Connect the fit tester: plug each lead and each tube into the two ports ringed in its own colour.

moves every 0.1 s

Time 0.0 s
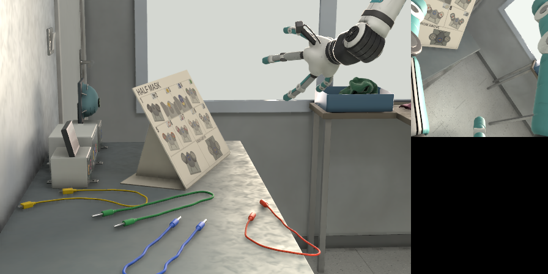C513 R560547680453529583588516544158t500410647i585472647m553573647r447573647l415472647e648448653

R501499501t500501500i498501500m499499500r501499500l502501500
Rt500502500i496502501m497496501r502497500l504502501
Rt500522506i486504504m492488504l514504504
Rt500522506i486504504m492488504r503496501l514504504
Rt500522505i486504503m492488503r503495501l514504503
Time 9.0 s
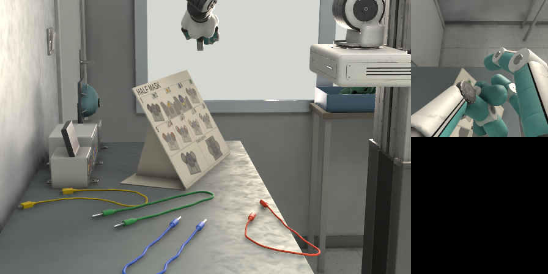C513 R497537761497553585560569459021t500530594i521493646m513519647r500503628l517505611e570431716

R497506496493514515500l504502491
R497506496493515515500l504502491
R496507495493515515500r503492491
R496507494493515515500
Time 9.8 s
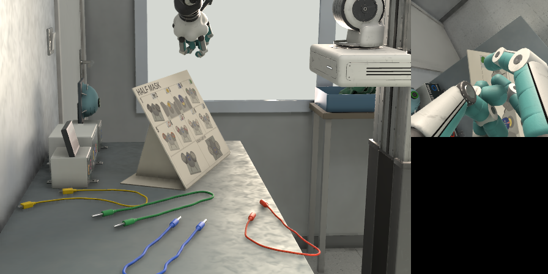C513 R493543755505568573505573431021t500530593i521493646m513519647r500503628l517505611e566433716

R493506493494516514500
R493505493493517513500
R493504492493517513500
R493504492494517513500
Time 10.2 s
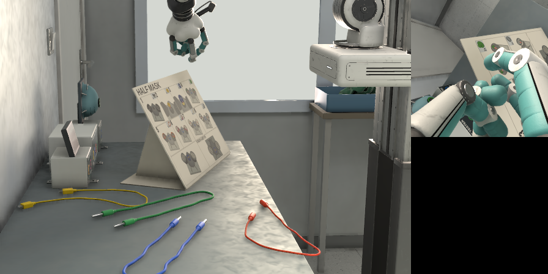C513 R490547751508577563469563428021t500530595i521493646m513519647r501503628l517505610e564434717

R492504493494517513500r503492491l504502491
R492504493494517512500
R491503492494517512500t500498506
R491503491494518512500
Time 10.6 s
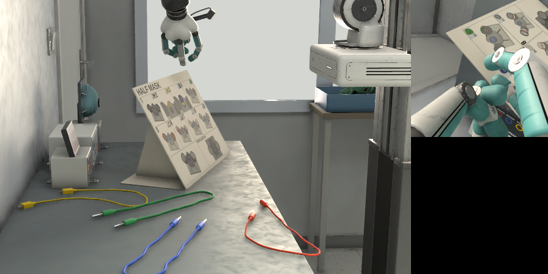C513 R486549747508583555441548435021t500530593i521493646m513519647r501503628l517505611e562435717

R490502492494518512500t500498506
R490502492494518511500t500498507
R490502492494518511500
R489502491494518511500
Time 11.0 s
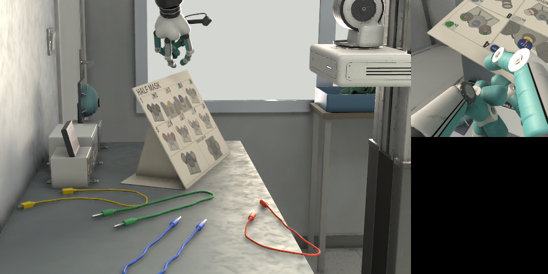C513 R481550743508589545418532451021t500530594i521493646m513519647r501503628l517505610e560437718

R488501491494519511500
R489500492493519510500
R488500492493519509500r503492491l504502491
R488500492494518509500
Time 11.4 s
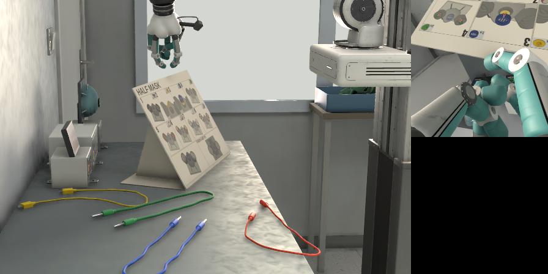C513 R475551738505594535404515475021t500530593i521493646m513519647r501503628l517505611e558438719

R488500492494517508500t500498506
R491499494495514507500
R493498495496511506500t500498506
R495498496497508504500t500498507
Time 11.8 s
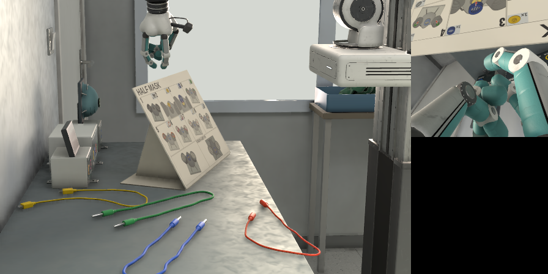C513 R470551735502596527400503496021t500530593i521493646m513519647r501503628l517505611e557439719

R497499498498506503500
R499500500
hold
hold
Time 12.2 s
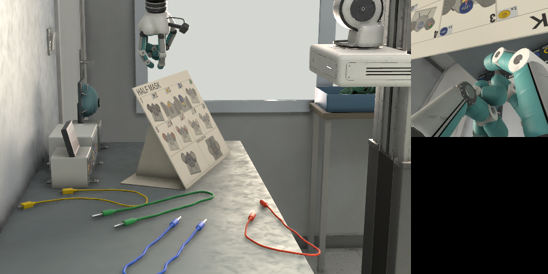C513 R469551734501597526400501501021t500530593i521493646m513519647r501503628l517505611e557439719

hold
Rt500498506i506498499m504505499
hold
Rt500498506
Rt500498507i508498501m505507501
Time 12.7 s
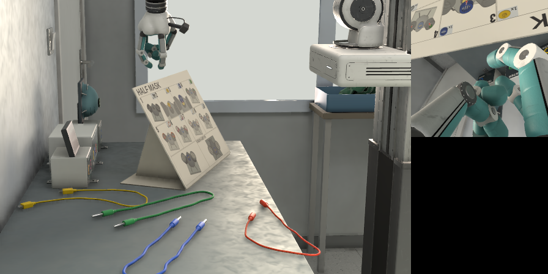C513 R469551734501597526400501501025t500530593i526491645m516523646r501503628l517505610e557439719

Ri507498501
hold
hold
Rr503492491
hold
Rt500498506
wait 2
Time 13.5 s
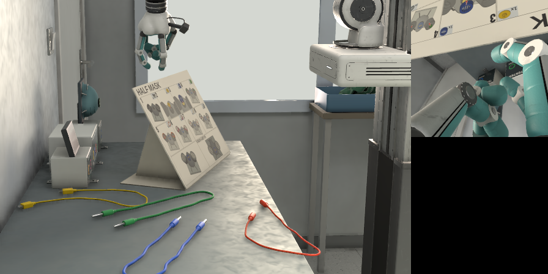C513 R469551734501597526400501501029t500530593i533489647m520528647r501503628l517505610e557439719

R502501499499501499500t500498507
R503503498498501497500
R504508496498500495500
R506512494498500493500
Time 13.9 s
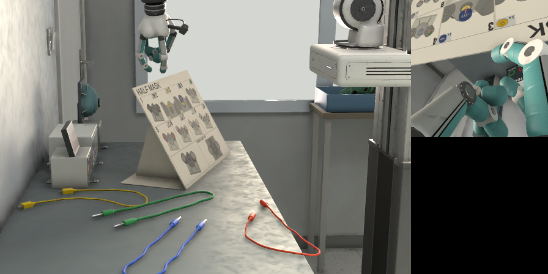C513 R470554732507597523400506502029t500530594i533489647m520528647r501502628l517505610e555440719

R507514494498501494500
R508514495498500496500
R509513497499500497500t500497506
R508512498
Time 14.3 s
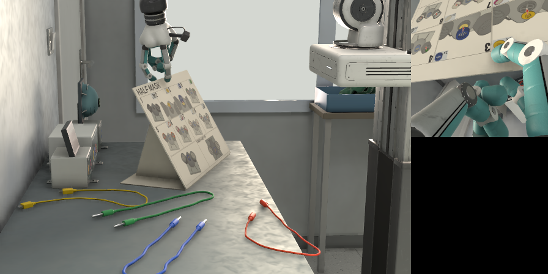C513 R474560730513597521401513502029t500530593i533489647m520528647r501502628l517505610e551443719

R506510499
R505508499t500498507
Rr503492491
hold
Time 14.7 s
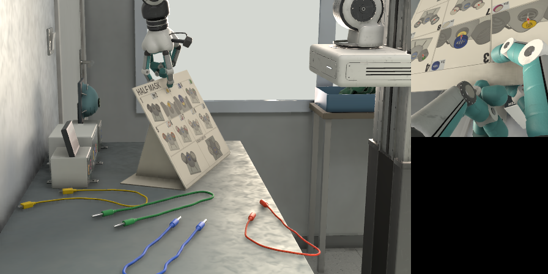C513 R475563730513597522401513502029t500530594i533489647m520528647r501502627l517505610e550443718

hold
Ri494502501m497495501r503492491
hold
Rt500498506m497495501
Ri494502501m496495501
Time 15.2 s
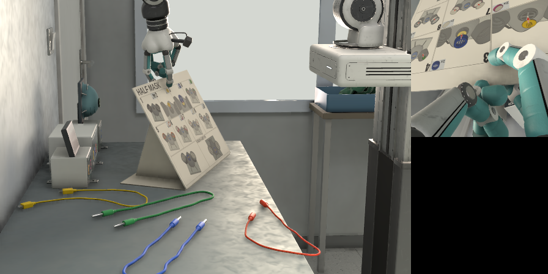C513 R475563730513597521401513502026t500530593i528491648m517523648r501502628l517505610e550443718

Rt500498507i494502501m496495501
hold
Ri494502500m496495500
Ri493502499m495494499
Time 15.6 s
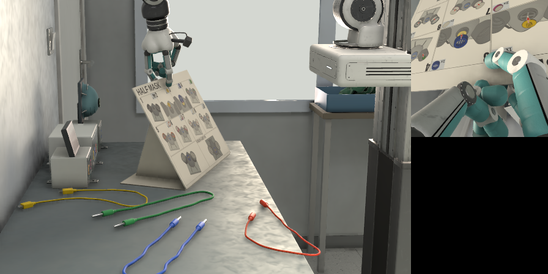C513 R475563730513597521401513502021t500530594i522493649m513518649r502502627l517505610e550443718

Ri493502499m495493498
Ri492503498m494492497
Ri492503498m494492497
Rt500497506i491503497m494492496
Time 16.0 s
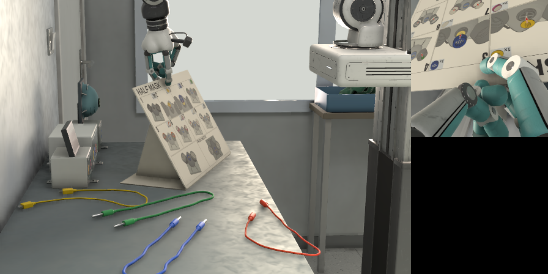C513 R475563730513597521401513502016t500531593i514494647m508513648r502502627l517505610e550443718

R502499501i491504496m495491495
R506497500499500499500i494504497
R510494499499499498500t500498507i497504498m499492497
R517490497498499496500
